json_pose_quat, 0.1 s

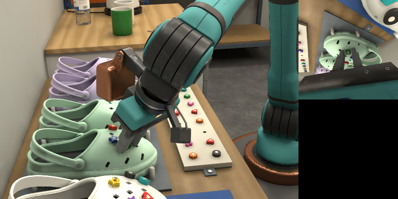R 439 662 86, 45 -24 -86, 50 86 2, 21. Camera 264 1239 446, 20 -89 -41, -98 -21 -3
{"arm": {"position": [0.439, 0.662, 0.086], "rotation": [0.258, 0.254, 0.930, -0.059], "gripper": 0.021}}

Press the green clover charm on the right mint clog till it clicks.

{"arm": {"position": [0.437, 0.664, 0.092], "gripper": 0.029}}
